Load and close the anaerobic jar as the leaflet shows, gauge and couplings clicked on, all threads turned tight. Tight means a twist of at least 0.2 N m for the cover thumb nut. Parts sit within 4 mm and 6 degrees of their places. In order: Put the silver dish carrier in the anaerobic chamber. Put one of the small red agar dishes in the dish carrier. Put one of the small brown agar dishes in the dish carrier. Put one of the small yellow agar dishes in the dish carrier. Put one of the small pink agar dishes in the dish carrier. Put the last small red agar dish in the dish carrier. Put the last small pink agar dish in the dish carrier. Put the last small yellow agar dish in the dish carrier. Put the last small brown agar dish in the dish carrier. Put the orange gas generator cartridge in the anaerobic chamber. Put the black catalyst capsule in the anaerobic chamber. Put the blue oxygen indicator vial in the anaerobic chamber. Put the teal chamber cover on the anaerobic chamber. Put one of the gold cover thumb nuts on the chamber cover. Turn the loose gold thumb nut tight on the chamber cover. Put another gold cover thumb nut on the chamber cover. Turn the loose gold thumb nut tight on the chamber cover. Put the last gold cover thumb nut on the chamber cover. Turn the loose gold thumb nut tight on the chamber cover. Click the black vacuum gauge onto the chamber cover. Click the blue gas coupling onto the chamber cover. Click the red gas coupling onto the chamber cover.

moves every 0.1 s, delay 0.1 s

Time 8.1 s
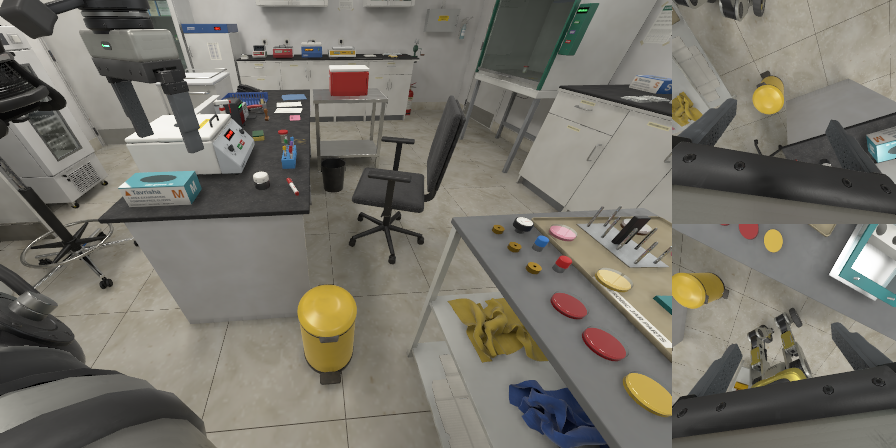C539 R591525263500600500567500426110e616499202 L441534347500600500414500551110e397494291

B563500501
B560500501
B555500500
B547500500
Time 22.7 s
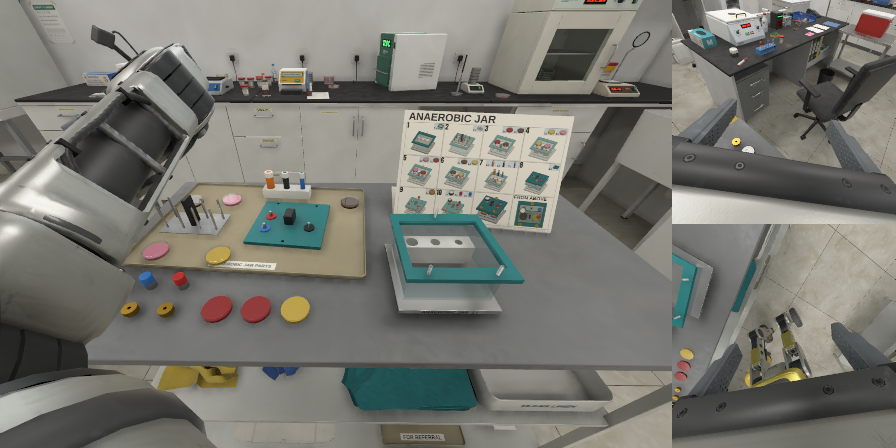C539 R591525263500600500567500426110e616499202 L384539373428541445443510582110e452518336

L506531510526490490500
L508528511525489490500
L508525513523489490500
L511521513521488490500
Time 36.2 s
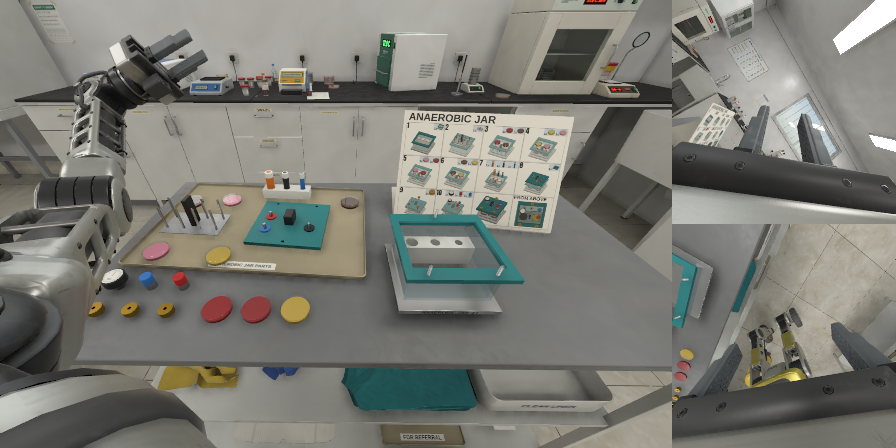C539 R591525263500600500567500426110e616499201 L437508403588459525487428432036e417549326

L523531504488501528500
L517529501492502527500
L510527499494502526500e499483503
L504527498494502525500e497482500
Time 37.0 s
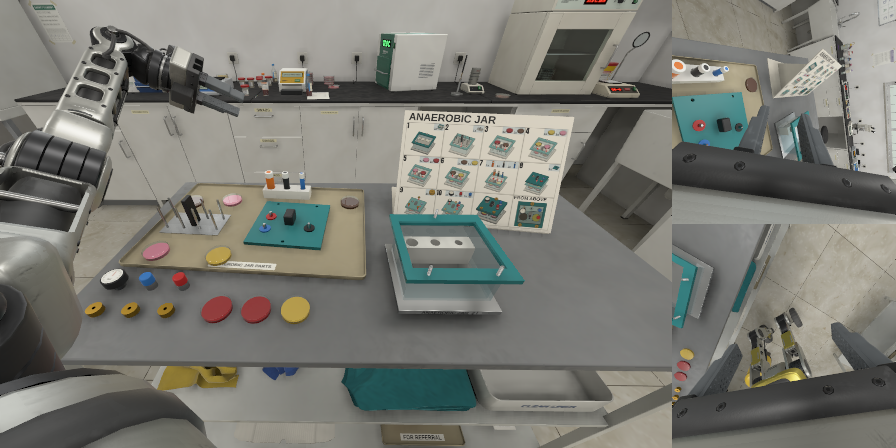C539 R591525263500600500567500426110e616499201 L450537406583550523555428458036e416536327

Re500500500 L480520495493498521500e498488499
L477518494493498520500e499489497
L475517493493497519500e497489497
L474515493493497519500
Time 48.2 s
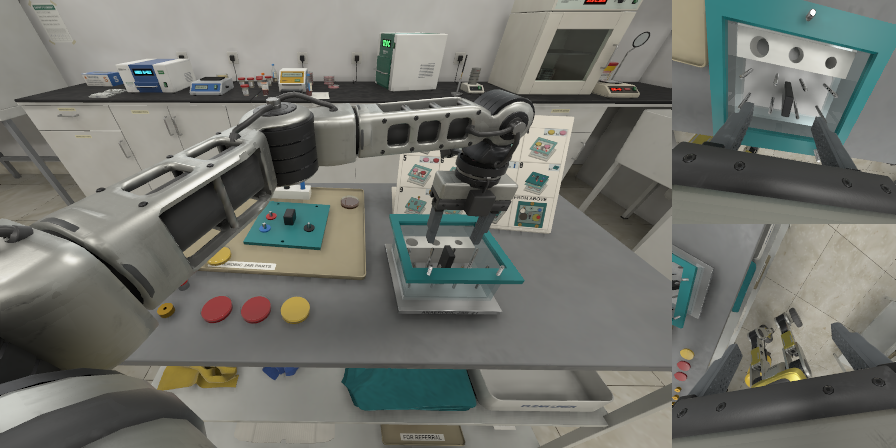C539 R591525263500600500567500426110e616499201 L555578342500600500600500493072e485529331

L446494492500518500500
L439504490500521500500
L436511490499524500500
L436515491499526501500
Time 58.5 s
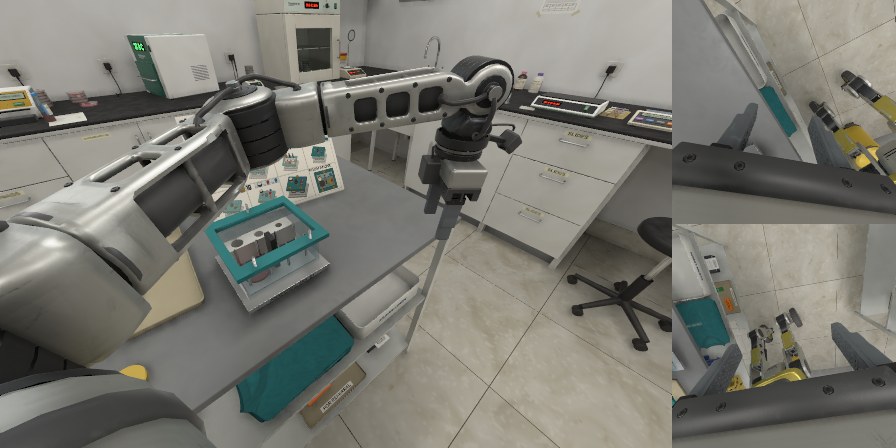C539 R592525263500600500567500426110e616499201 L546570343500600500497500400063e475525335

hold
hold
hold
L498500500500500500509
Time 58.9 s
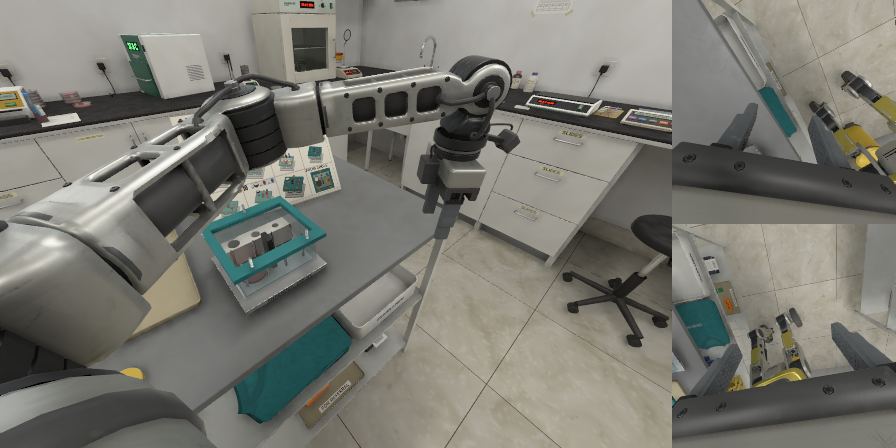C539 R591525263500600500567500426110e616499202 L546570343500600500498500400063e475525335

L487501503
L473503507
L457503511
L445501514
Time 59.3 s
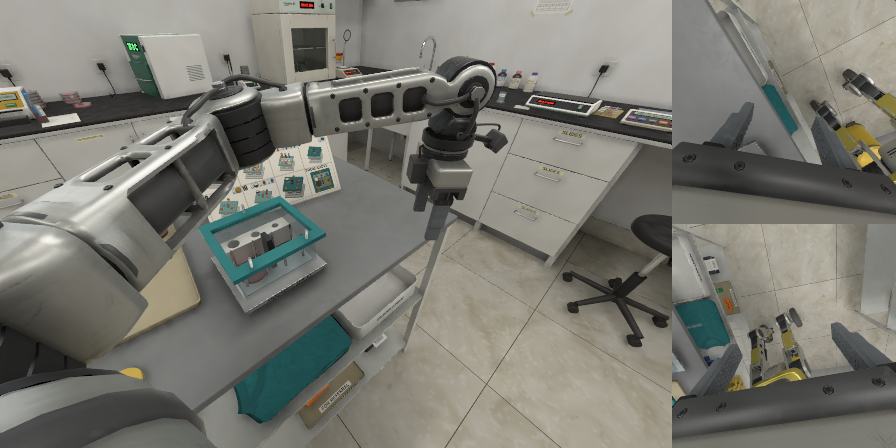C539 R591526263500600500567500426110e616499202 L542571344500600500498500400072e469526336

L440501516
L439501516
L438501516
L438501516
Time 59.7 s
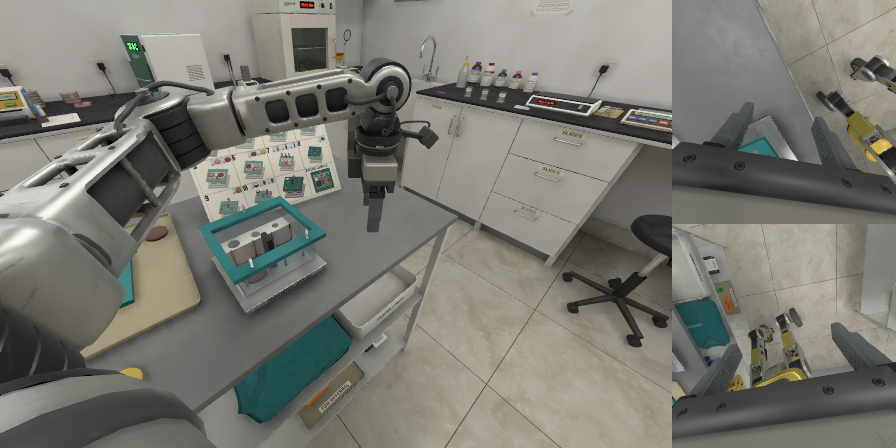C539 R591525263500600500567500426110e616499202 L515571351501600500498500400072e445528337

L439502516
L439502516
L438502516
L438503516
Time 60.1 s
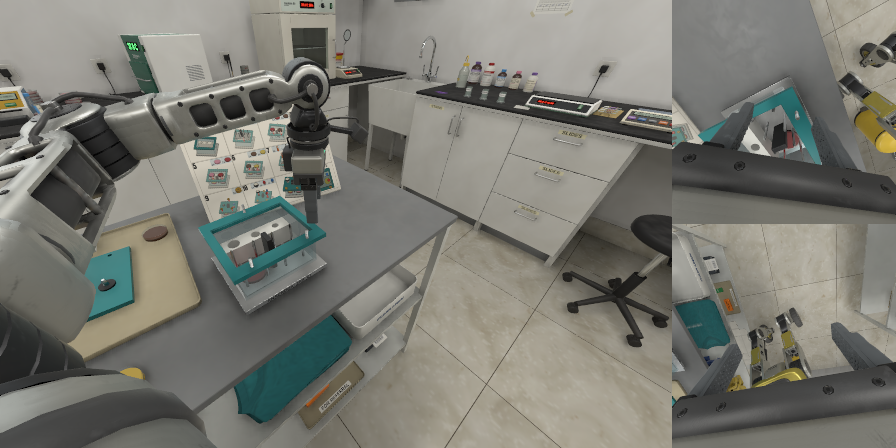C539 R591525263500600500567500426110e616499202 L488572359501600500498500400072e422530331

L439504516
L439504515
L438505515
L438506515
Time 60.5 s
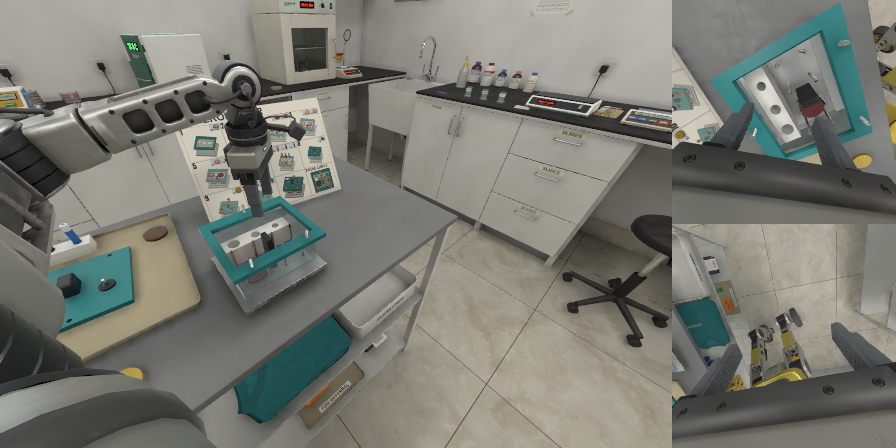C539 R591525263500600500567500426110e616499202 L465573365501600500498500400072e406532320

L439507514
L439507514
L439508514
L439511514
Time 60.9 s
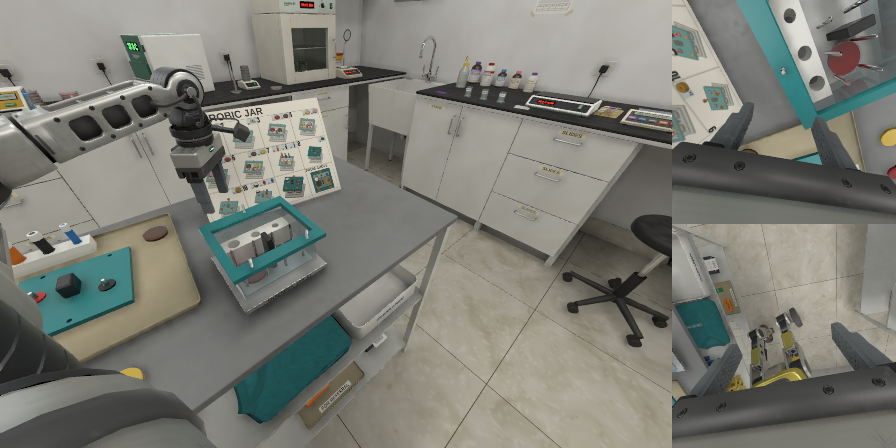C539 R591525263500600500567500426110e616499202 L434577372501600500498500400072e397532311

L439513515
L440515514
L441519514
L444523514
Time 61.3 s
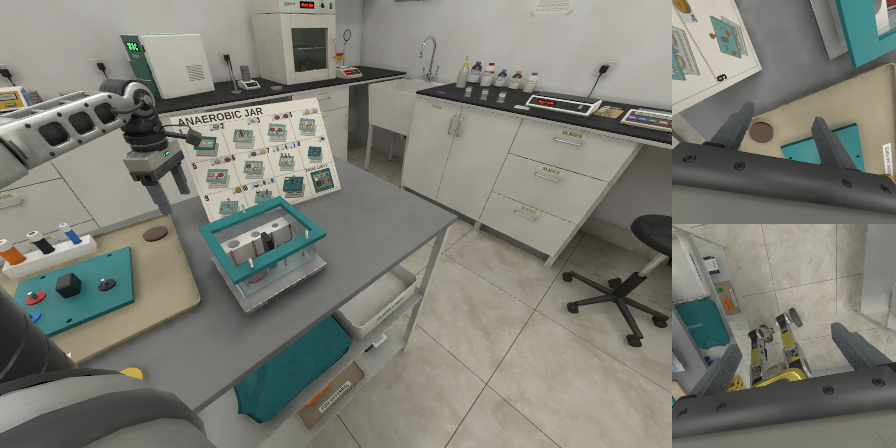C539 R591525263500600500567500426110e616499202 L408582379501600499498499400072e395533308

L449530514
L457536512e516506519
L472535508501500501500e514505517
L487528505e511507511
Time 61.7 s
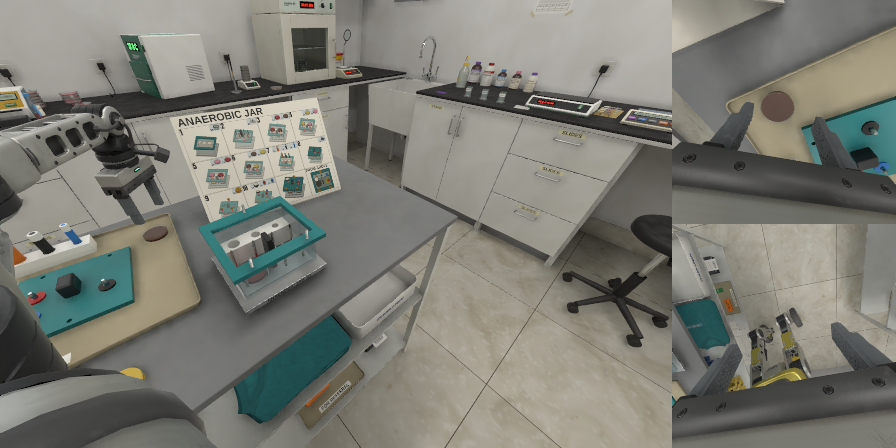C539 R591526263500600500567500426110e616499201 L385595384501600499498499400072e400535314

L496516503
L499506501
hold
L501500500
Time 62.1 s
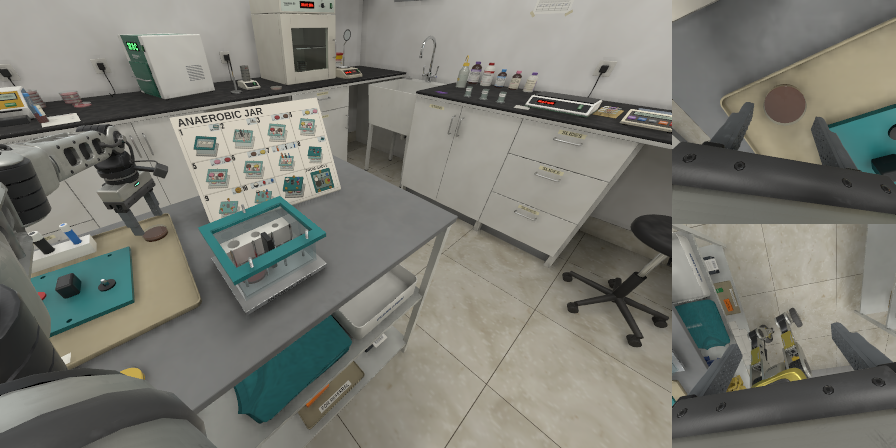C539 R591526263500600500567500426110e616499202 L381602385500600500498500400072e403537317

hold
hold
L501510500
L502519500
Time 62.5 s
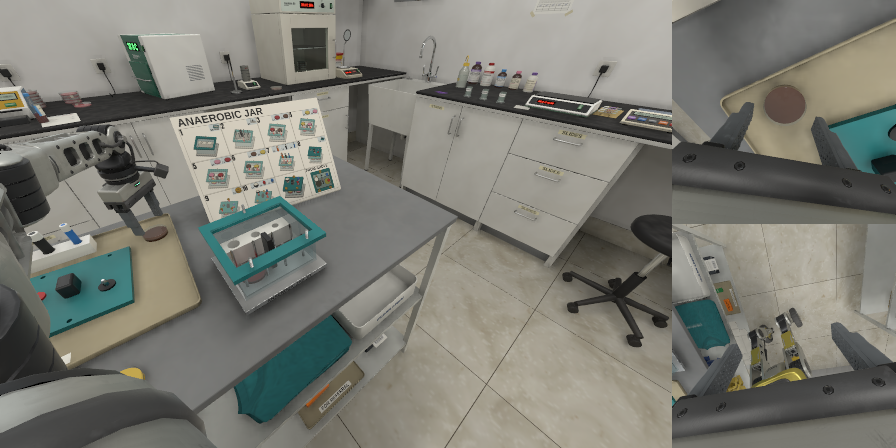C539 R591526263500600500567500426110e616499202 L381603385500600500498500400072e403537317

L502520500
L501515500
L500508500
L500502500
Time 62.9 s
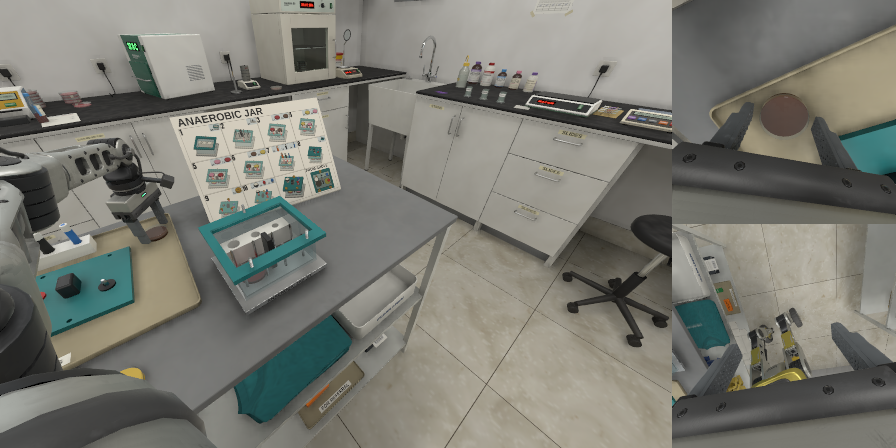C539 R591526263500600500567500426110e616499202 L382610385500600500498500400072e404540318

hold
hold
L500500500500500500484
hold
hold
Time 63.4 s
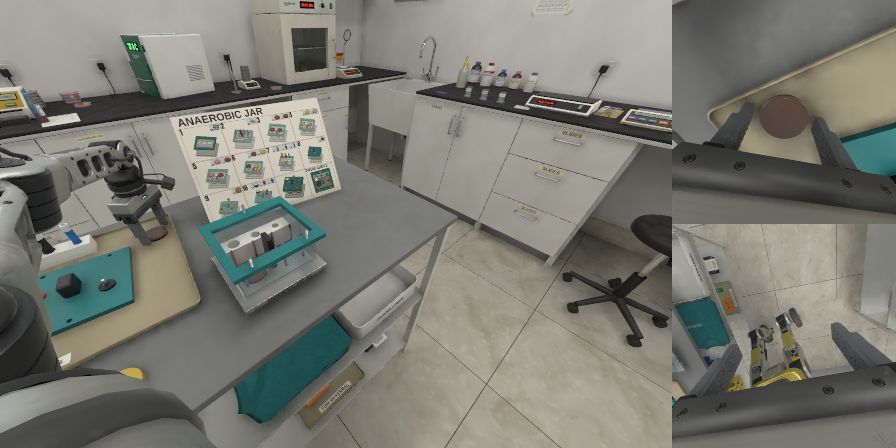C539 R591526263500600500567500426110e616499202 L382611385500600500498500400066e404540318

hold
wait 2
L501488500500499500497
L505475499500498500500
L515463496500495500500
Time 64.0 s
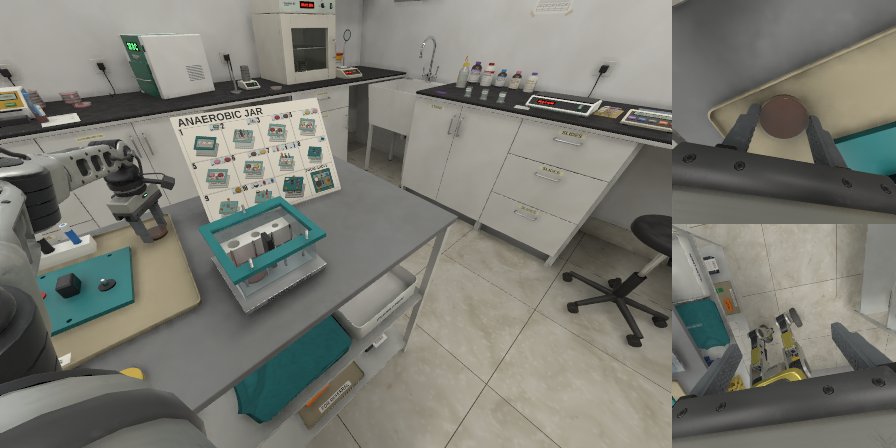C539 R591526263500600500567500426110e616499202 L382610385500600500498500400057e404539318

L527458493500493500500
L538460491500491500500
L546465489499489500500
L551471488499489499500
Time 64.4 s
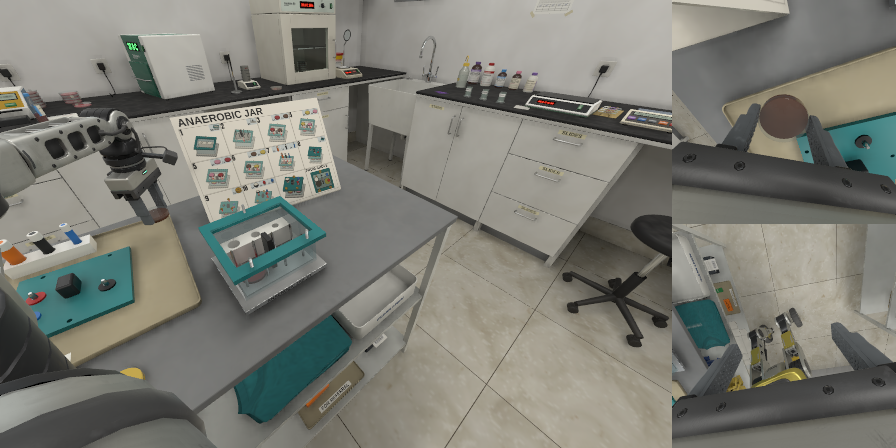C539 R591526263500600500567500426110e616499202 L393592383500600501509501400057e396534310

L553476488500489499500
L555480487500488500500
L557483487499487499500
L558487487499487499500
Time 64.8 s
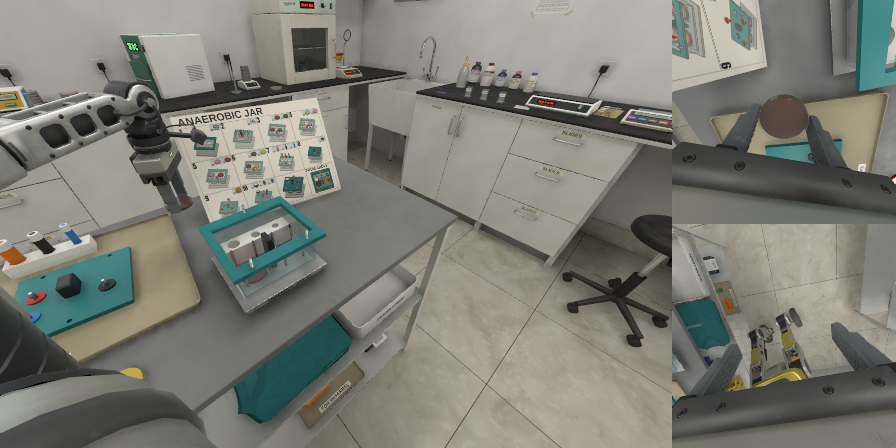C539 R591525263500600500567500426110e616499202 L415581377499600501526501403057e394532308

L558490487499488499500
L559492487499488499500
Re500500499 L558494486499488500500e516496518
L558498486500488500500
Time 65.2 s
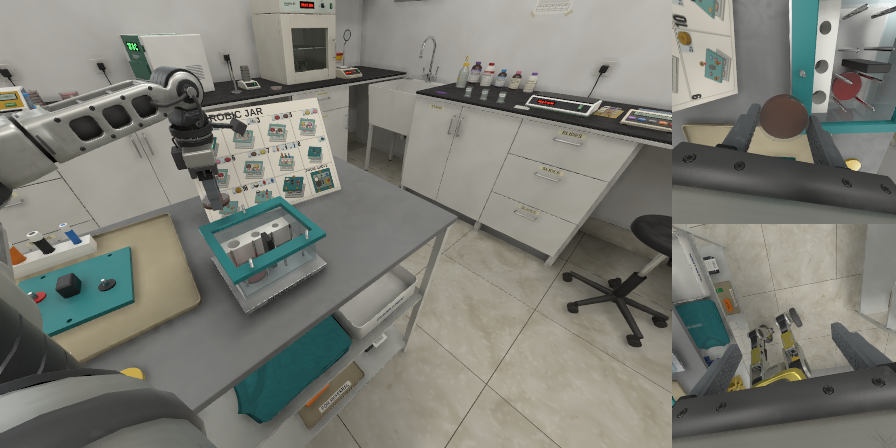C539 R591526263500600500567500426110e616499202 L440576371500600500543500410057e399532313

L557502486500489499500
L555510486500490499500
L550516487500491500500
L534520491500493500500
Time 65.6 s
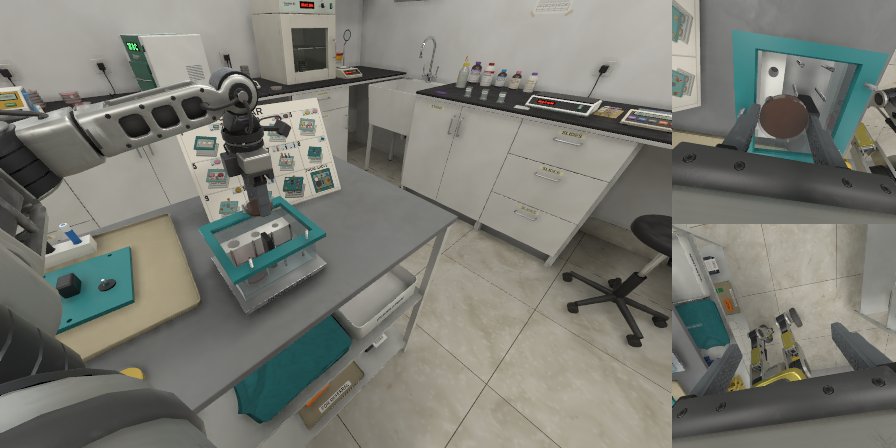C539 R591525263500600500567500426110e616499202 L465577365500600500557500418057e408532322

L518520495500496499500
L506513498500498499500
hold
hold
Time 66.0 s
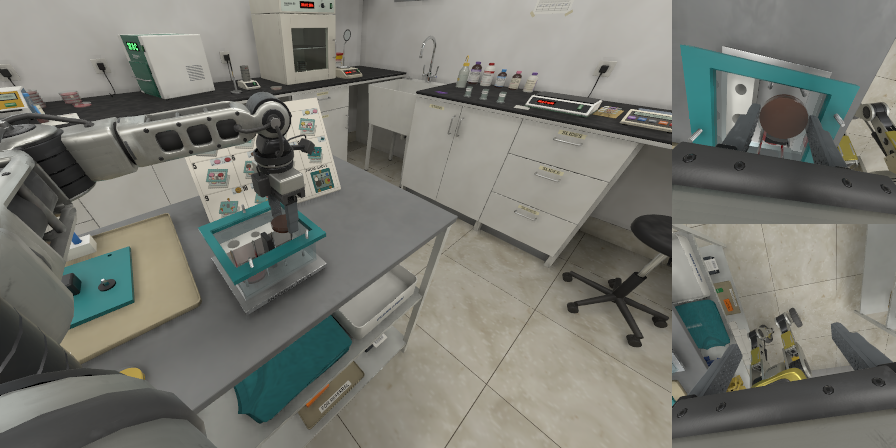C539 R591525263500600500567500426110e616499201 L475584362500600500563500422057e413534325

hold
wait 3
L500500501
hold
hold
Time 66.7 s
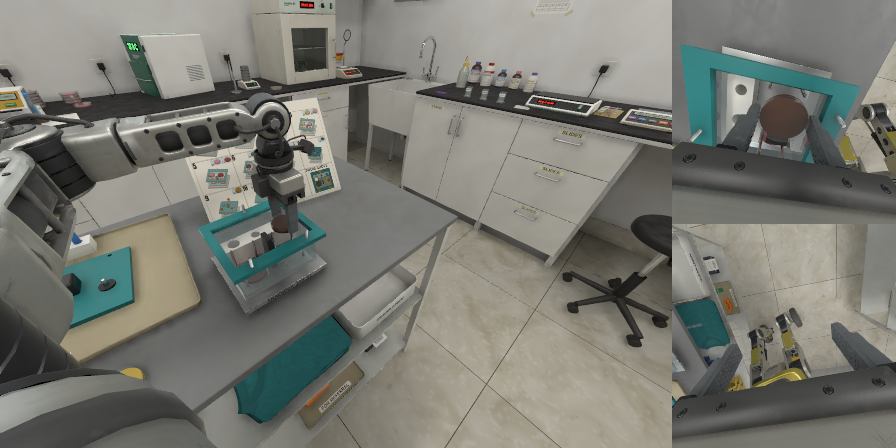C539 R591525263500600500567500426110e616499202 L475584362500600500563500422057e413534325

hold
L500511500
L500522500
L499530500
L500532500500499500500
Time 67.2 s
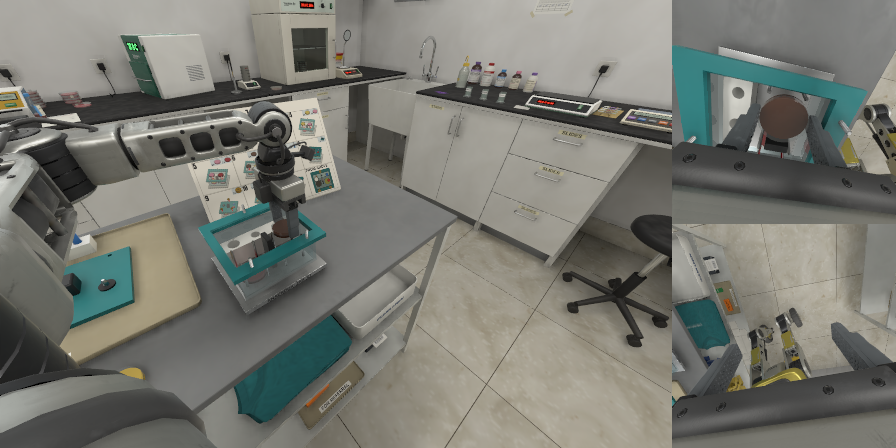C539 R591526263500600500567500426110e616499202 L475589362500600500563500422057e413535325

L500533500
L500530500e502505501
L500522500
L500513500
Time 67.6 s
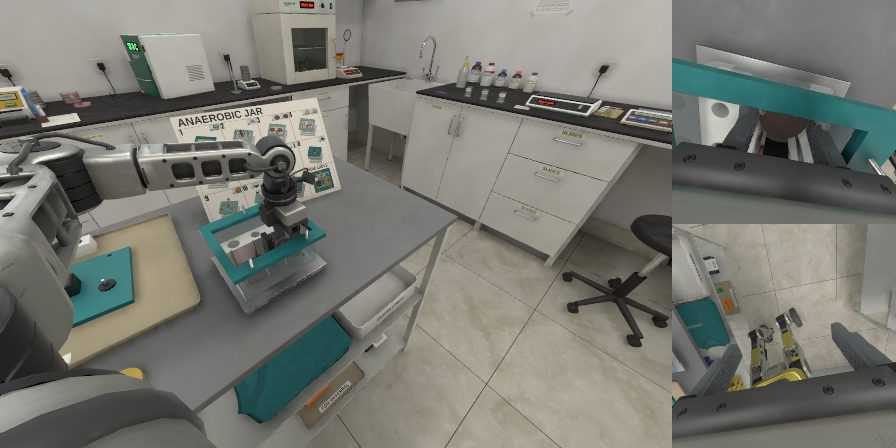C539 R591526263500600500567500426110e616499201 L475603362500600500564500423057e413538326

L500507499
hold
L500500500
hold
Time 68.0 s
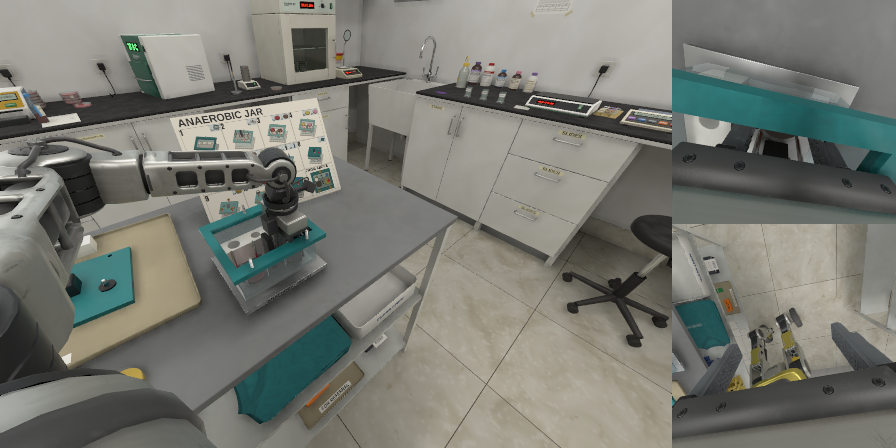C539 R591526263500600500567500426110e616499201 L475607362500600500564500423057e414539326

L500500500500500500506
hold
hold
hold
L500488500
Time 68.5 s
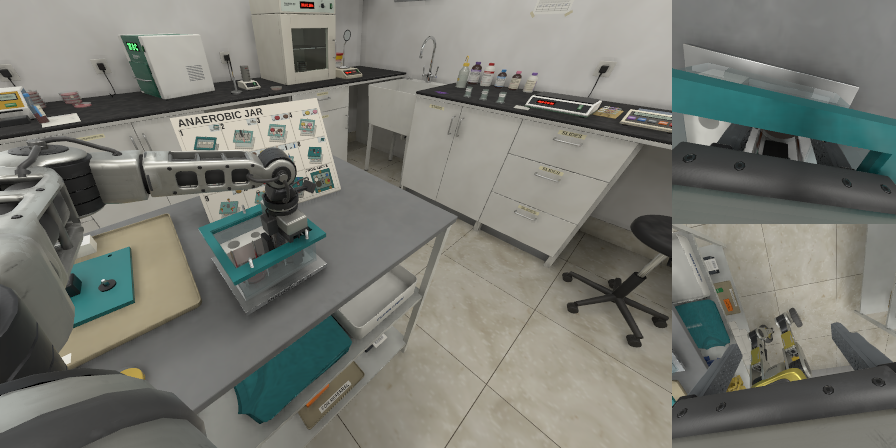C539 R591526263500600500567500426110e616499201 L475607362500600500564500423063e414539326

L500474501
L500460500
L500451500
L500446500
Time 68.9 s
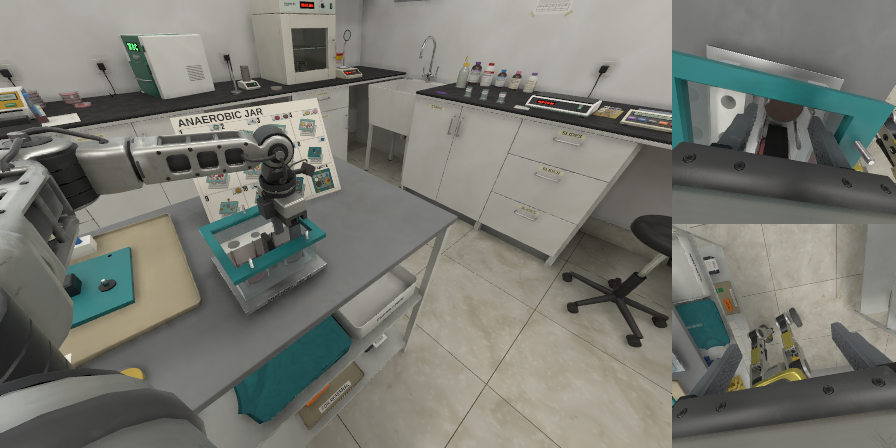C539 R591526263500600500567500426110e616499201 L475594362500600500564500423063e413537325

L500447500
L500456500
L500468500
L500483500
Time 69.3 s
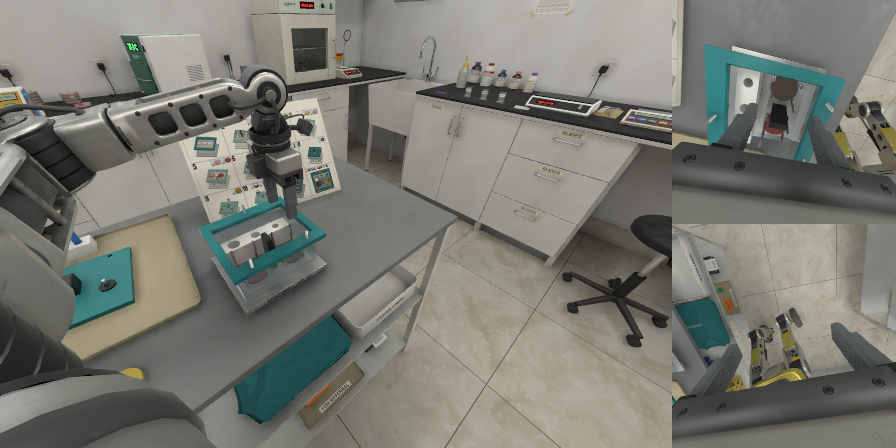C539 R591526263500600500567500426110e616499201 L475573362500600500564500423063e413532326

hold
hold
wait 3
L501501500
hold
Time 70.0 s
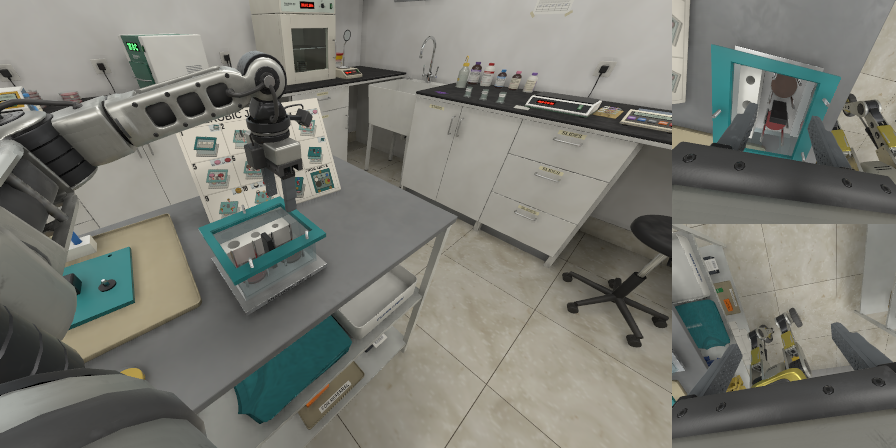C539 R591526263500600500567500426110e616499201 L475570362500600500564500423063e414530326

hold
hold
B500500504
B500500514
B500500528
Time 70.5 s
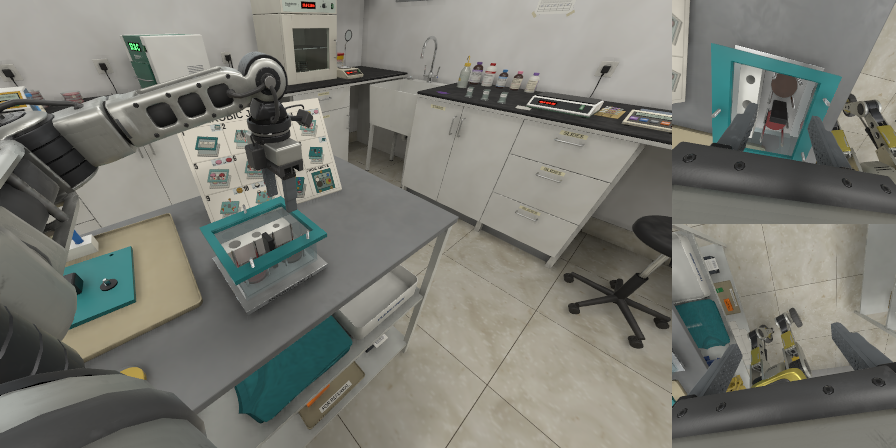C539 R591526263500600500567500426110e616499201 L475571362500600500564500423063e414531327

R499500501 L498500500 B500500542
B500500555
B500500564
L499500500 B500500569
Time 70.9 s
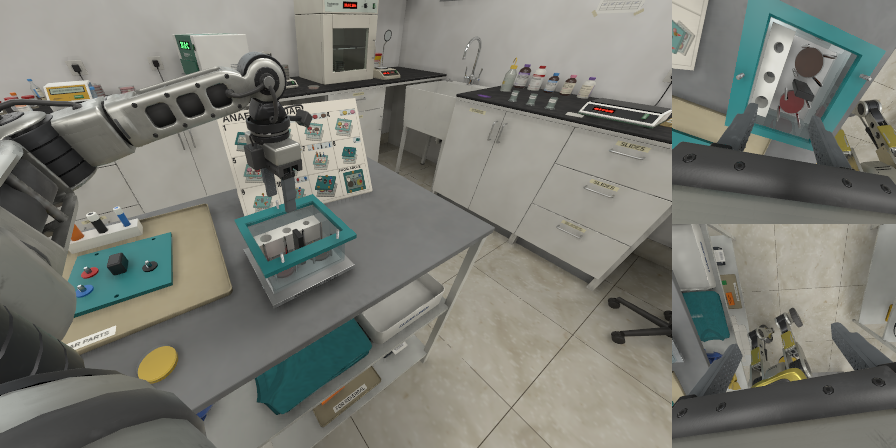C539 R591526263500600500567500426110e615499199 L475571362500600500564500423063e416531328

R500500501 B500500571
B500500571
B500500567
B500500559
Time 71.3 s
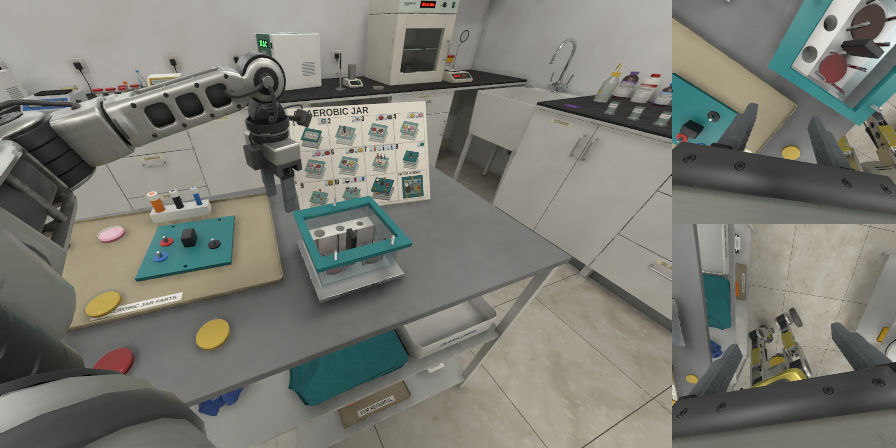C539 R591526264500600500567500426110e615499199 L474571362500600500564500423063e416531328

R500500499 B500500548
L501500500 B500500536
B500500522
R501500499 L501500500
